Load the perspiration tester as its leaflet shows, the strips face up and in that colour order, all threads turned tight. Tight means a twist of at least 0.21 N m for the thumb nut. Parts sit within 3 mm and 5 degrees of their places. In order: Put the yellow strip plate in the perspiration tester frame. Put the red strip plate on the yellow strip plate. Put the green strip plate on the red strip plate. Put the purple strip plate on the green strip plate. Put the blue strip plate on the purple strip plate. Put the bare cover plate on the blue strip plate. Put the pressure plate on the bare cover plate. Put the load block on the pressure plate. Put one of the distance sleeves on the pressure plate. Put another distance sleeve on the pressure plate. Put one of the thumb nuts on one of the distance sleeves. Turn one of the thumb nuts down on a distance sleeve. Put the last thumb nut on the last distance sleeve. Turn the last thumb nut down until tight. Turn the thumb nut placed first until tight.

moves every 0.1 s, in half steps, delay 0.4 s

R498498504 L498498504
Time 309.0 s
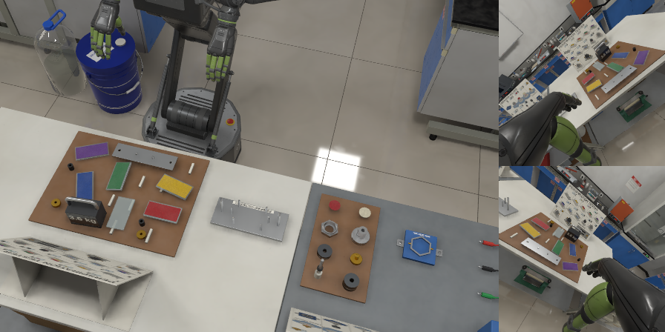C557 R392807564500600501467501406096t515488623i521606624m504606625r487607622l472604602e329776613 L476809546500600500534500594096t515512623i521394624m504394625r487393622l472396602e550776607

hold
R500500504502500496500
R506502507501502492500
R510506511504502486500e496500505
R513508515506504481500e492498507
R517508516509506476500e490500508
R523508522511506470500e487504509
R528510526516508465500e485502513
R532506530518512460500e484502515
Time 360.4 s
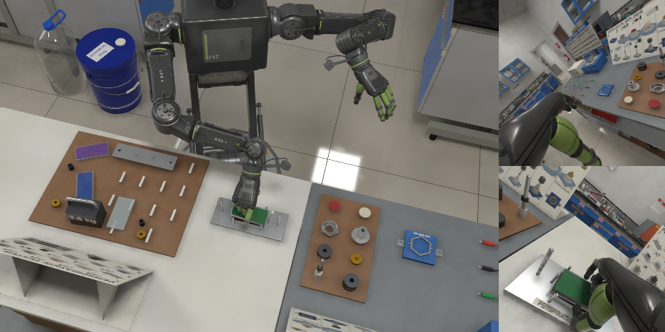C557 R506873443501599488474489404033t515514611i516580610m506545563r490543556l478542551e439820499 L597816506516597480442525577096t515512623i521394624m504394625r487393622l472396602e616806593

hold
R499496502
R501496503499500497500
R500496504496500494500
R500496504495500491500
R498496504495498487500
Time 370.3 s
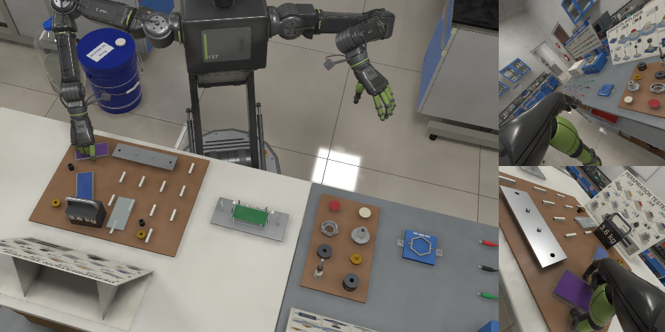C557 R367880509501600500523500403039t515509616i515582615m506543574r490541566l478539559e351790593 L597816506516597480442526577096t515512623i521394624m504394625r487393622l472396602e616806593

Rt500504502i500496502m500500497r500500497l501501498
R500500500t500505499i500496499l501500497
R500500500m500500497r500500497l500500497e500506504
R500496500m500500497r500500497
R500492500m500500497r500501498l500501498
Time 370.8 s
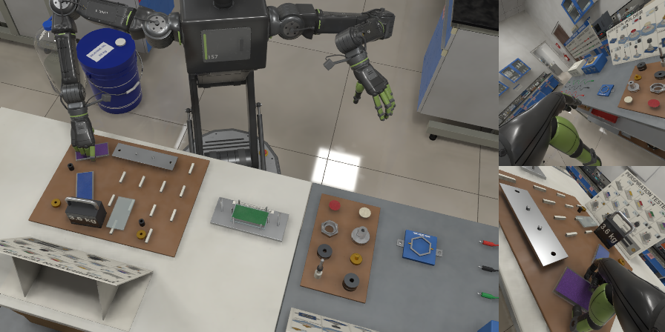C557 R367882508501600499523499403033t515513611i515580610m506543574r490541565l479539559e351790593 L597816506516597480442526577096t515512623i521394624m504394625r487393622l472396602e616806593

R501490498
R501484498t501505499i501495499m500501498r500501498l500501499
R500480500
R500474500t500506499i501493499m500500497r500501497l500501498
R500472500m500500497
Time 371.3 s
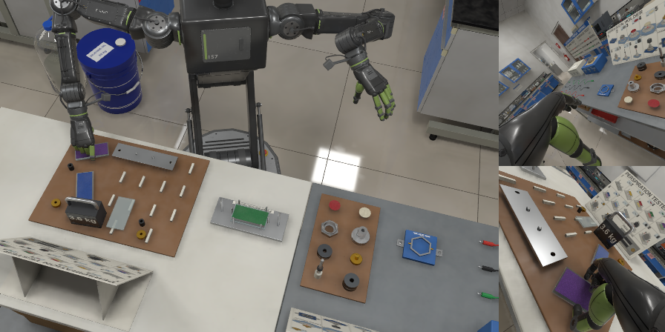C557 R367881508501600499523499403032t515514610i515579610m506544569r490541561l479540555e351791594 L597816506516597480442526577096t515512623i521394624m504394625r487393622l472396602e616806592

R500480500m500500497r500501498l500501498
Rt500507499m500501498r499501498l500501498
hold
hold
hold
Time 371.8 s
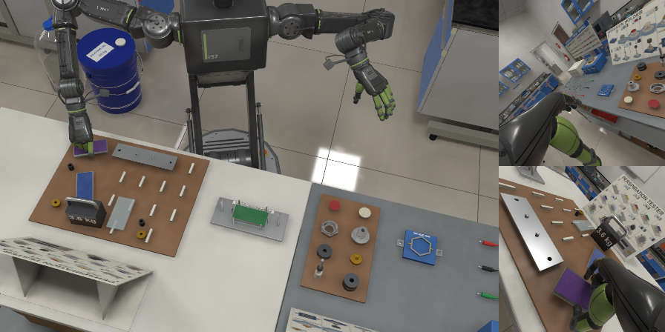C557 R367875508501600499523499403032t515514610i516579610m506544565r490542558l478541553e352789596 L597816506516597480442526577096t515512623i521394624m504394625r487393622l472396602e616806592

hold
hold
R503500497
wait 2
R501498498
hold
R501496498t500508499i501492498
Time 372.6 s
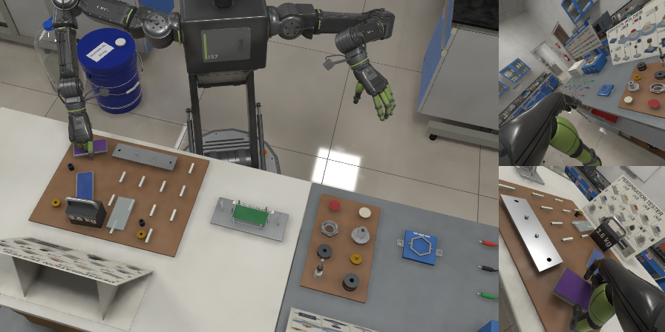C557 R367875508501600499523499403033t515514610i516579611m506545563r490543556l478542551e352789597 L597816506516597480442526577096t515512623i521394624m504394625r487393622l472396602e616806592

R503482497t500512498i501488497
R510468492500502500500
R537462471500506500500e496504489
R562466451502508501500t501513498m500500499
R563476448500508500500
R553486456500506500500
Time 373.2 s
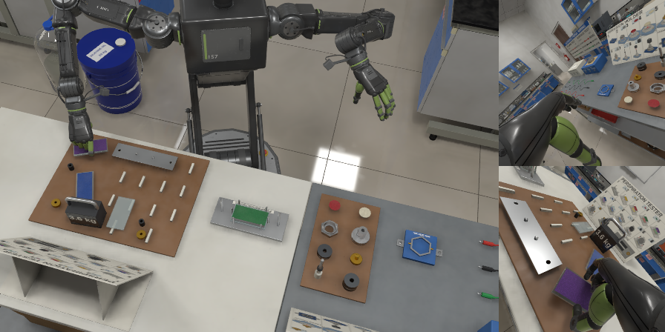C557 R368873507501600499523499403033t515514610i515579610m506545563r490543556l478542551e352789597 L597816506516597480442526577096t515512623i521394624m504394625r487393622l472396602e616806592

R548490462500504500500
R545490463500504500500
R545490463500506500500
R547492464500506500500
R547492464498504499500
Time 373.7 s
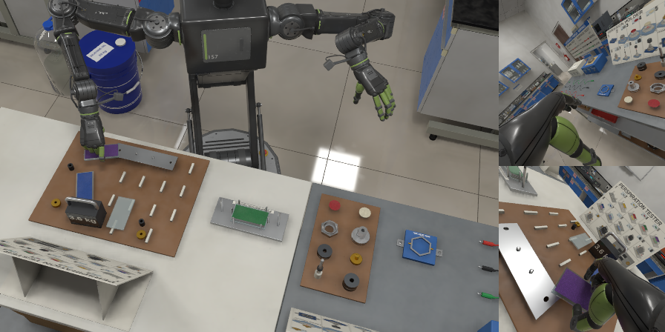C557 R382866497501600500517500401032t515514611i515579611m506545562r490543556l478542551e350792588 L597816506516597480442526577096t515512623i521394624m504394625r487393622l472396602e616806593

R544490465500504500500
R544490465500504500500
R545490463500504500500
R546492466500504500500
R544492465500506500500
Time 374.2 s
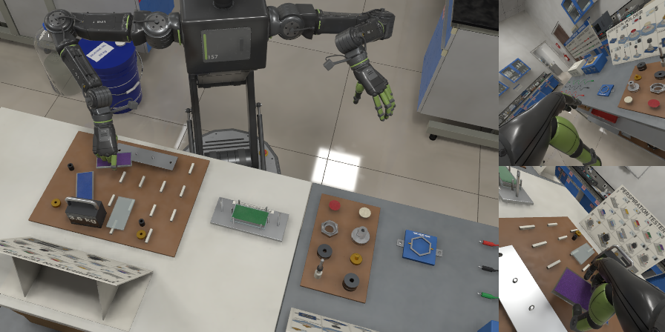C557 R394865487501600499513499401032t515514611i515579611m506545562r490543556l478542551e348797575 L597816506516597480442526577096t515512623i521394624m504394625r487393622l472396602e616806593

R546490466500506500500
R547490469500504500500
R547490469498504499500
R547490469498506499500
R548490471e525506439
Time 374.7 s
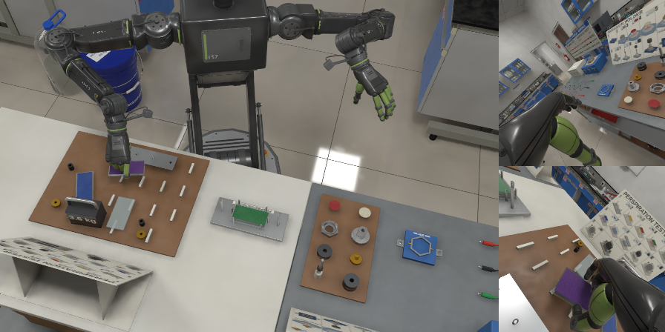C557 R407863478501600500508500400032t515514611i515579611m506545562r490543556l478542551e350802559 L597816506516597480442526577096t515512623i521394624m504394625r487393622l472396602e616806592

R548490471500504500500
R548490471500506500500
R549492474
R551490475500504500500
R550490477500506500500
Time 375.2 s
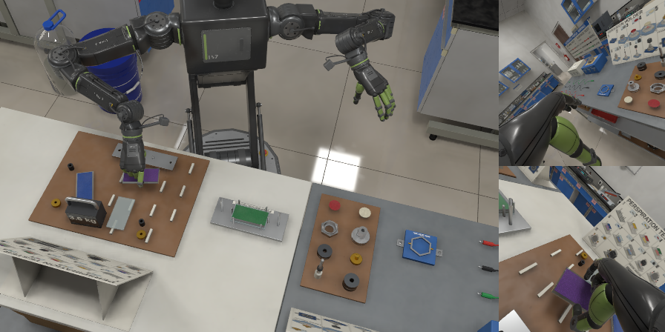C557 R420860469502600500504500400032t515514611i515579611m506545562r490543556l478542551e355806543 L597816506516597480442526577096t515512623i521394624m504394625r487393622l472396602e616806593

R552490477
R552490477498504499500
R551488479498506499500
R550490481
R552490482500504500500e546498457
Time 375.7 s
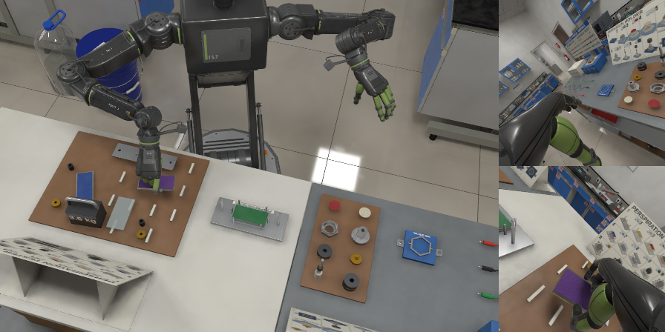C557 R433859462502600500499500400032t515514611i515579611m506545562r490543556l478542551e365808528 L597816506516597480442525577096t515512623i521394624m504394625r487393622l472396602e616806593

R554490483500506500500e548496458
R553490485e551496460
R552492486500504500500
R552490486500504500500
R554488487500506500500
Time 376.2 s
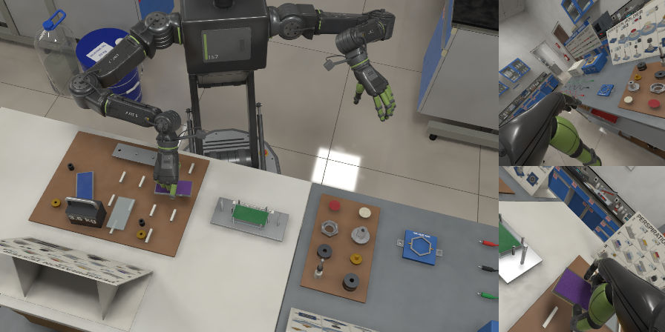C557 R448856456502600500495500400032t515514611i515579611m506545562r490543556l478542551e376809515 L597816506516597480442525577096t515512623i521394624m504394625r487393622l472396602e616806592

R554490487
R554490487498504499500
R553490489498506499500
R553488489
R553490489500504500500e560492479
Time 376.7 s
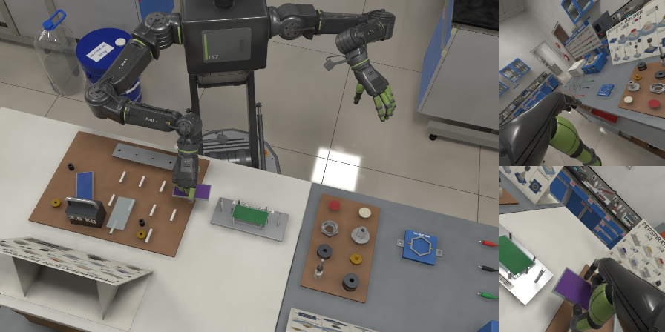C557 R463854452501600500490500400032t515514611i515579611m506545562r490543556l478542551e390809506 L597816506516597480442525577096t515512623i521394624m504394625r487393622l472396602e616806592

R553490489500506500500e559488481
R554490487
R556492488498504499500
R575490484499508497500
R592498480500510500500
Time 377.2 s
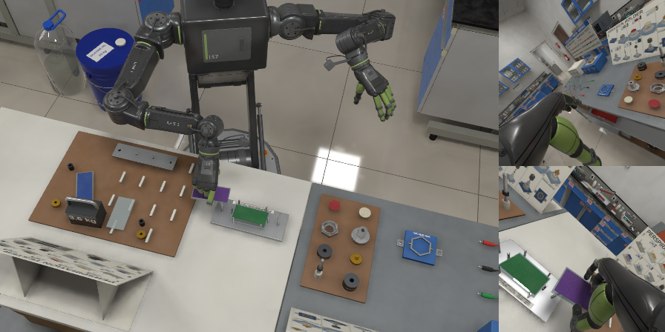C557 R478852449501600500486500401032t515514611i515579611m506545562r490543556l478542551e405808500 L597816506516597480442525577096t515512623i521394624m504394625r487393622l472396602e616807592

R590520481500508500500
R573544485498508499500
R544562491498508499500e562522508
R520566496498506499500
R503556499
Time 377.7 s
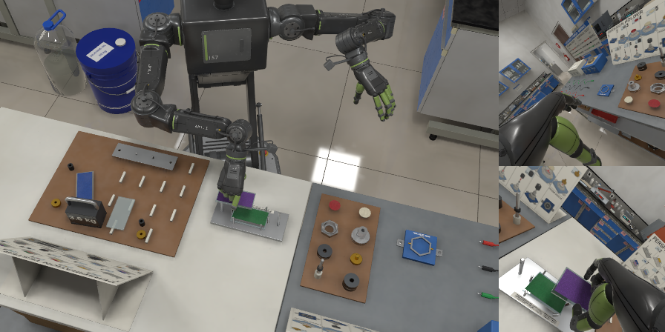C557 R498852444501600500479500402032t515514611i515579611m506545562r490543556l478542551e427807496 L597816506516597480442526577096t515512623i521394624m504394625r487393622l472396602e616806593

R499538502498502499500
R499516502
hold
Rt500512497i502488497
hold
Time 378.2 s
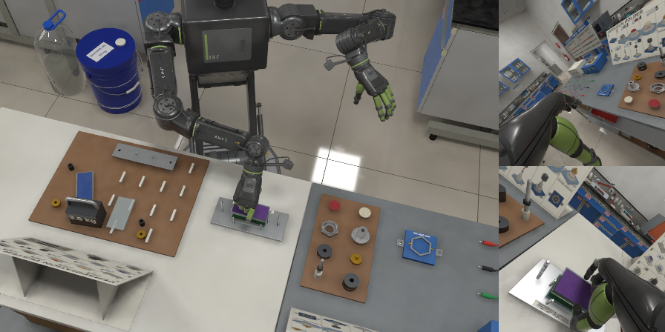C557 R507867442502600500474500403032t515514611i515579611m506545562r490543556l478542551e441813498 L597816506516597480442525577096t515512623i521394624m504394625r487393622l472396602e616806593

hold
hold
hold
hold
R497498503
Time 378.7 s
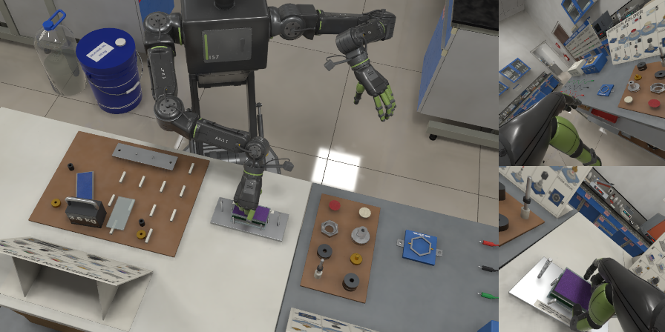C557 R508868442502600499474500403032t515514611i516579611m506545562r490543556l478542551e441815498 L597816506516597480442525577096t515512623i521394624m504394625r487393622l472396602e616806592

R494496504
hold
R497496503
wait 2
R497498503501500498500
R494498504
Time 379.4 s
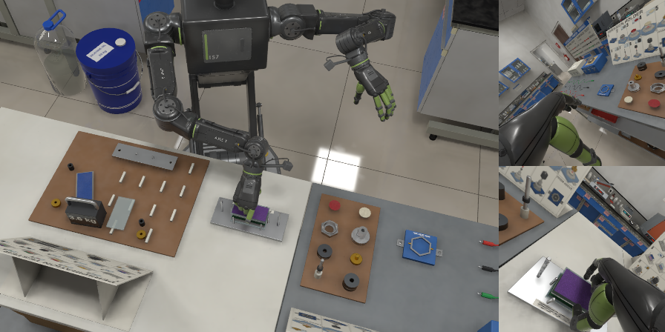C557 R507868443502600499474500403032t515514610i516579611m506545562r490543556l478542551e441815498 L597816506516597480442525577096t515512623i521394624m504394625r487393622l472396602e616806592

R494500504499500497500
R497502503
R499508502
R499510502
R499512502
R497510501
R497508503
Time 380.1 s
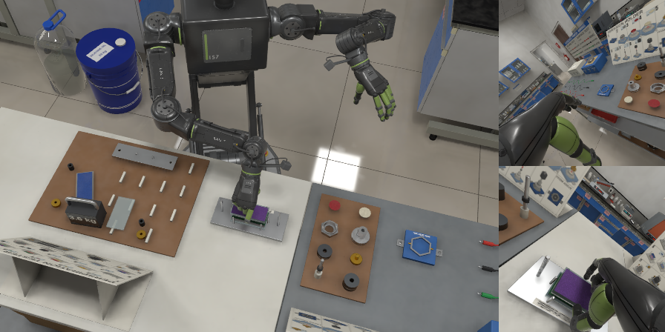C557 R506869443503600499474500403032t515514610i516579611m506545562r490543556l478542551e439815498 L597816506516597480442525577096t515512623i521394624m504394625r487393622l472396602e616806592

R497504503
hold
hold
hold
hold
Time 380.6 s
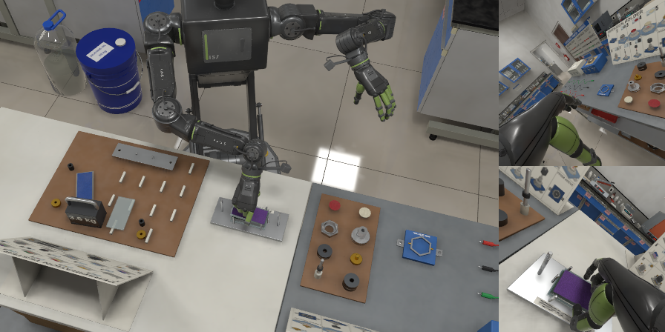C557 R507872443503600499474500403032t515514610i516579611m506545562r490543556l478542551e440817499 L597816506516597480442525577096t515512623i521394624m504394625r487393622l472396602e616806592

hold
R500500500
R500500500501500498500
R500498500499500493500
R497496501497502488500
R495496502496500485500
R495496502497500483500
R497496503498500486500
R497496501498500490500
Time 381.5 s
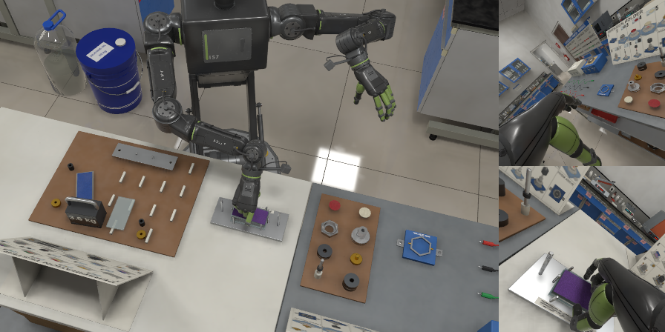C557 R507873443505600499474500403032t515514610i516579611m506545562r490543556l478542551e439818499 L597816506516597480442525577096t515512623i521394624m504394625r487393622l472396602e616806592

hold
hold
hold
hold
hold
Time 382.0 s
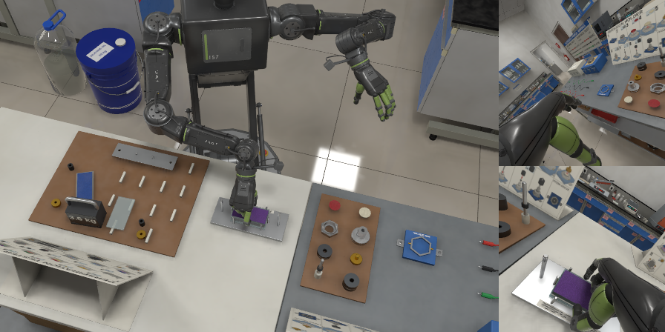C557 R507872443517598497474501403032t515515610i516579611m506545562r490543556l478542551e433820498 L597816506516597480442525577096t515512623i521394624m504394625r487393622l472396602e616806592

R499502502
R499508502
R498510504
R499510502
R497504501
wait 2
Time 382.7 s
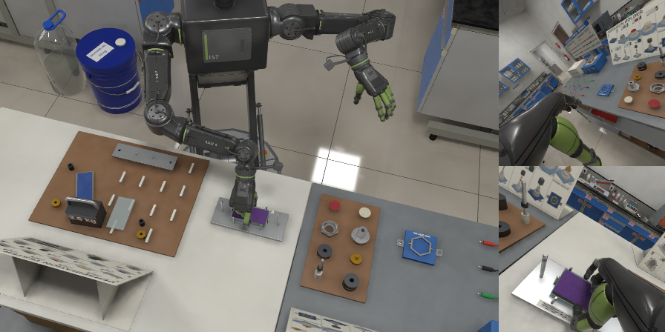C557 R507874443518598497474501404032t515514610i516579611m506545562r490543556l478542551e433821499 L597816506516597480442525577096t515512623i521394624m504394625r487393622l472396602e616806592

Rt501510499i501491498
Rt500503500i500497500
Rt500499502i500501502
Rt499497505i500503505
Rt499496507i500503506
Rt498497506i500503506
Rt500499503i500502503
Rm500500501r500500501l500500501
Rt502500500
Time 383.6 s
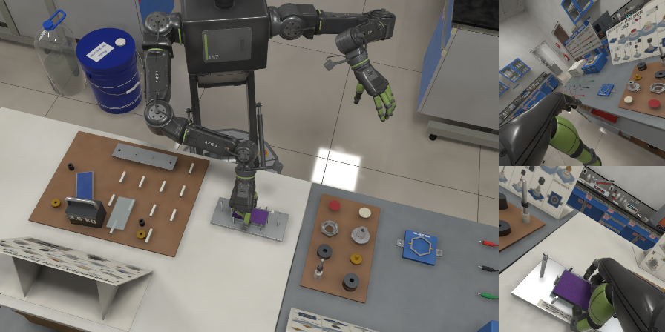C557 R507875442518598496474501403036t514512614i516582614m506545562r490543556l478542551e433821499 L597816506516597480442525577096t515512623i521394624m504394625r487393622l472396602e616806593

Rm500499502r500499502
R499494502t501499499i500501500m500499505r500500503l501498503
Rm500498507r500498505l501497505
R499494502t500499500m500499507r500499504l501499504
R497494503t500499500m500500506r500500503l500500503
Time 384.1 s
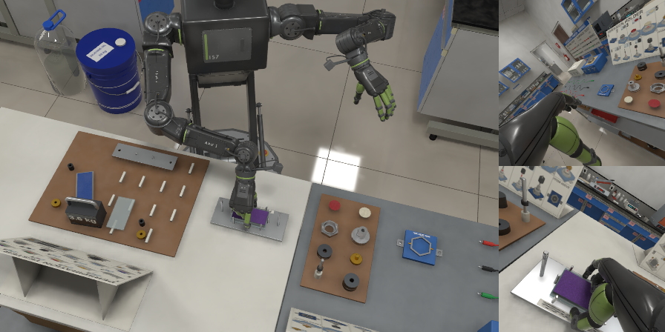C557 R507875443518598497474501403039t515510618i516584618m506545563r490543557l478542552e433821499 L597816506516597480442525577096t515512623i521394624m504394625r487393622l472396602e616806592

R497490503r500500502l500500502
R497486501r500500502
R497482501m500500501r500500502l501500501e502486496
R497474501500496500500r500500502l501500501e495480496
R492462503500490500500
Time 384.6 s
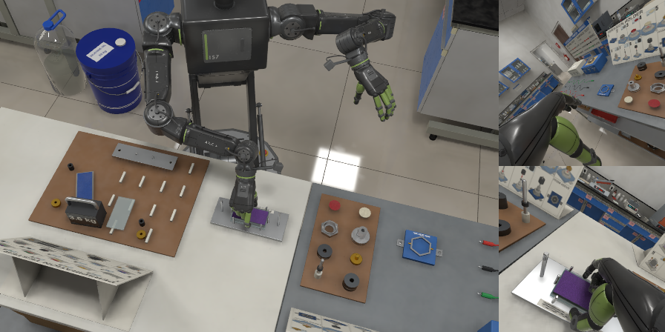C557 R507874443518598497474501404040t515509617i515585618m506543573r490541562l478540557e433821499 L597816506516597480442525577096t515512623i521394624m504394625r487393622l472396602e616806592

R477448507499480502500r500499501l500499501
R454440510499472502500
R429456516499466502500r500499501
R411480521499462502500
R402496523498462504500e385494525
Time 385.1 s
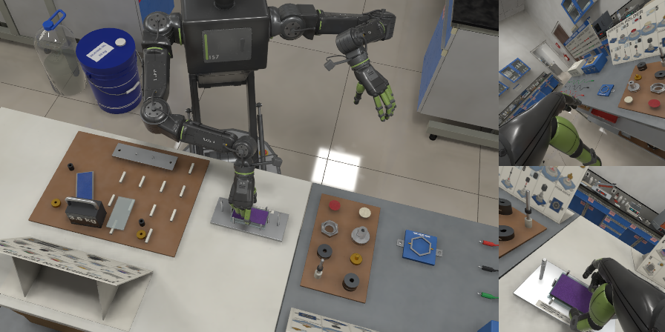C557 R506867443518598497479501402040t515508617i515585618m506543574r490541565l479540559e431817498 L597816506516597480442525577096t515512623i521394624m504394625r487393622l472396602e616806592

R402500523498462504500e391488532
R402502523501462503500
R402502523501462503500
R402500523499464502500
R400502523499464502500
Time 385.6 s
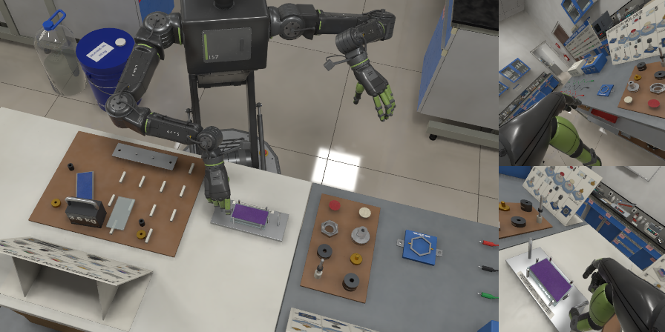C557 R485860447515599501511499401040t515508617i516585618m506543574r490540566l478539559e406814500 L597816506516597480442525577096t515512623i521394624m504394625r487393622l472396602e616806592

R400502523499462502500
R402502523498462504500
R402502523498462504500
R402502523498462504500e447488559
R400502523497462501500e455488554
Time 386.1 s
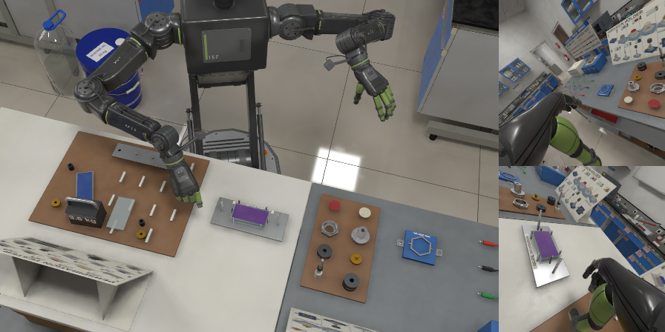C557 R459861453512599505544499410040t515508617i516585618m506543574r490540566l478539559e380812513 L597816506516597480442525577096t515512623i521394624m504394625r487393622l472396602e616807592

R402502523497462501500
R401502525497462503500
R401502525497460503500
R402502523497460501500
R403502524497462501500
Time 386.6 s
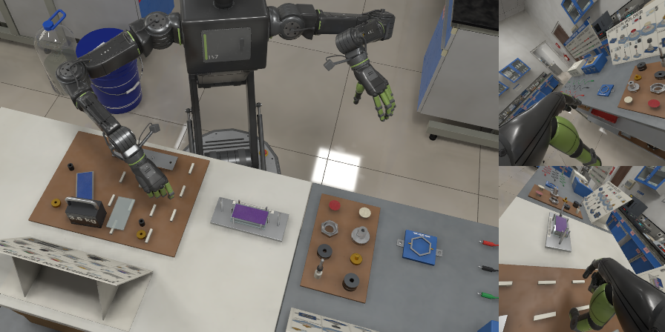C557 R432862458508600506572498431040t515508617i516585618m506543574r490540566l478539559e364809529 L597816506516597480442525577096t515512623i521394624m504394625r487393622l472396602e616807592

R403500524497462503500
R403500524497462503500
R401502525497462501500
R402502523497462501500
R402504523497462503500e505498489
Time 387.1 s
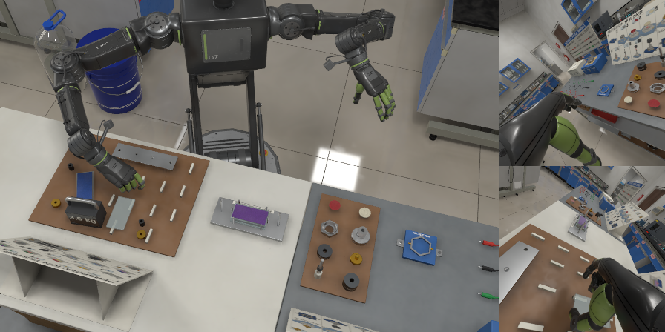C557 R406863464505600505591498459040t515508617i516585618m506543574r490540566l478539559e357809539 L597816506516597480442525577096t515512623i521394624m504394625r487393622l472396602e616806592

R406506523497462503500e508496482
R413514522497462503500
R426524519497466503500
R455528512499476502500
R482526505501486503500
